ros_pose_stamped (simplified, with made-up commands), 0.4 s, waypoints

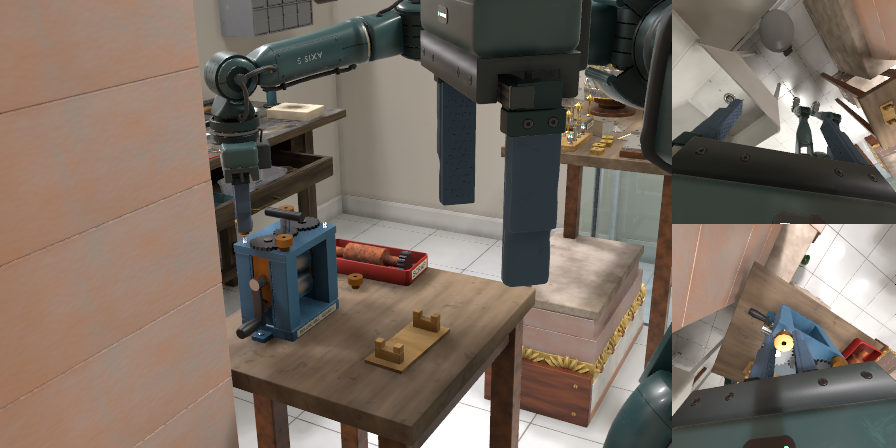R 597 -320 175, 0 0 -100, 7 -100 0, 24. L 455 382 414, 0 0 -100, 0 -100 0, 110. Base. Camera 577 769 561, -10 -93 -35, -99 12 -4
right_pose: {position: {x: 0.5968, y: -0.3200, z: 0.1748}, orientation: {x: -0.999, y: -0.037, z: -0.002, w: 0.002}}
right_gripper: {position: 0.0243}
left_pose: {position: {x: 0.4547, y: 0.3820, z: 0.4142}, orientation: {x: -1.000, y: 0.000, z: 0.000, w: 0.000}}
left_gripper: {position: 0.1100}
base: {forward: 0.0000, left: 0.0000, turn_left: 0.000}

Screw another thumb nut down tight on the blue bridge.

right_pose: {position: {x: 0.5969, y: -0.3202, z: 0.1665}, orientation: {x: -0.999, y: -0.036, z: -0.002, w: 0.002}}
right_gripper: {position: 0.0000}
base: {forward: -0.0001, left: 0.0000, turn_left: 0.000}
